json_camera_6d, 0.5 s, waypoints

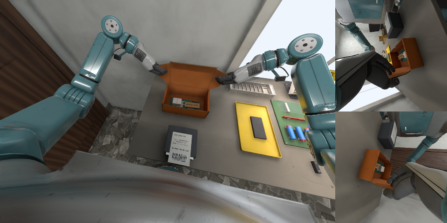R 239 -148 486, -41 -16 90, -81 52 -27, 21, tips 15 30 125, 21 66 125, 4 66 125. L -30 -195 516, 60 1 80, -52 -75 41, 22, tips 16 -28 124, 21 -65 125, 4 -66 126. Base. Camera 1304, 0 -51 -86
{"right": {"position": [0.239, -0.148, 0.486], "rotation": [0.419, 0.841, 0.342, -0.812, 0.516, -0.272], "gripper": 0.021, "thumb": [0.015, 0.030, 0.125], "index": [0.021, 0.066, 0.125], "middle": [0.004, 0.066, 0.125]}, "left": {"position": [-0.030, -0.195, 0.516], "rotation": [-0.602, 0.662, 0.446, -0.522, -0.750, 0.407], "gripper": 0.022, "thumb": [0.016, -0.028, 0.124], "index": [0.021, -0.065, 0.125], "middle": [0.004, -0.066, 0.126]}, "base": [0.000, 0.000, 0.000]}

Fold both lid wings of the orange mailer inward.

{"right": {"position": [0.234, -0.139, 0.482], "rotation": [0.238, 0.925, 0.297, -0.943, 0.293, -0.157], "gripper": 0.016, "thumb": [0.015, 0.030, 0.125], "index": [0.021, 0.057, 0.125], "middle": [0.004, 0.066, 0.125]}, "left": {"position": [-0.029, -0.186, 0.510], "rotation": [-0.470, 0.798, 0.376, -0.740, -0.589, 0.325], "gripper": 0.014, "thumb": [0.016, -0.033, 0.124], "index": [0.021, -0.055, 0.125], "middle": [0.004, -0.063, 0.125]}, "base": [0.000, 0.000, 0.000]}
